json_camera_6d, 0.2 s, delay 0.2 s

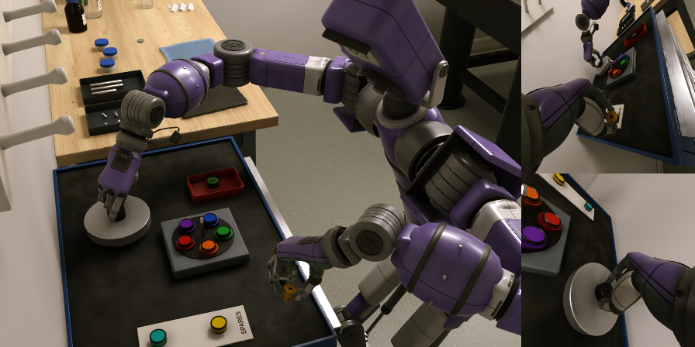R -306 76 1263, -30 72 62, -20 59 -78, 17, tips 15 25 124, 17 71 125, 6 43 65, -10 41 58. L 49 199 1022, -26 85 46, 77 47 -43, 17, tips 16 -30 124, 24 -64 125, 6 -60 125, -10 -43 56. Base. Camera 888, -1 -79 -61
{"right": {"position": [-0.306, 0.076, 1.263], "rotation": [0.933, 0.359, 0.034, -0.199, 0.591, -0.782], "gripper": 0.017, "thumb": [0.015, 0.025, 0.124], "index": [0.017, 0.071, 0.125], "middle": [0.006, 0.043, 0.065], "ring": [-0.010, 0.041, 0.058]}, "left": {"position": [0.049, 0.199, 1.022], "rotation": [0.576, -0.239, 0.782, 0.773, 0.469, -0.427], "gripper": 0.017, "thumb": [0.016, -0.030, 0.124], "index": [0.024, -0.064, 0.125], "middle": [0.006, -0.060, 0.125], "ring": [-0.010, -0.043, 0.056]}, "base": [0.000, 0.000, 0.000]}

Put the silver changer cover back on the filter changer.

{"right": {"position": [-0.247, 0.031, 1.209], "rotation": [0.933, 0.359, 0.034, -0.198, 0.590, -0.782], "gripper": 0.002, "thumb": [0.018, 0.051, 0.115], "index": [0.019, 0.044, 0.116], "middle": [0.006, 0.045, 0.063], "ring": [-0.010, 0.042, 0.056]}, "left": {"position": [0.049, 0.199, 1.022], "rotation": [0.576, -0.238, 0.782, 0.773, 0.470, -0.426], "gripper": 0.002, "thumb": [0.018, -0.044, 0.120], "index": [0.022, -0.053, 0.122], "middle": [0.006, -0.059, 0.125], "ring": [-0.010, -0.043, 0.056]}, "base": [0.000, 0.000, 0.000]}
